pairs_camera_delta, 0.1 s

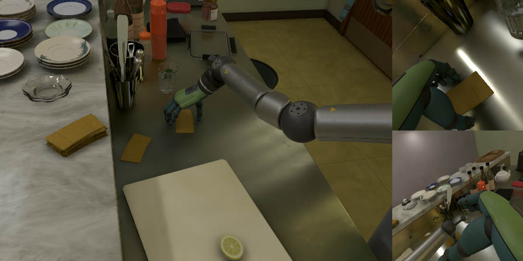R 330 -327 965, -75 66 -3, -61 -68 42, 96, tips 15 -12 123, 21 106 124, 4 106 125, -13 107 122, -28 104 102. L -38 -42 1224, -7 76 65, 99 0 11, 76, tips 15 -1 124, 21 -92 125, 4 -93 125, -12 -93 122, -27 -93 108. Camera 1640, 6 -75 -66

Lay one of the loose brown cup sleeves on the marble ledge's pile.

L: position x=+1 y=+0 z=+0 grip=-5 thumb thumb_x=+0 thumb_y=-4 thumb_z=+0 index index_x=+0 index_y=+4 index_z=+0 middle middle_x=+0 middle_y=+3 middle_z=+0 ring ring_x=+0 ring_y=+3 ring_z=+0 little little_x=-1 little_y=+4 little_z=+1
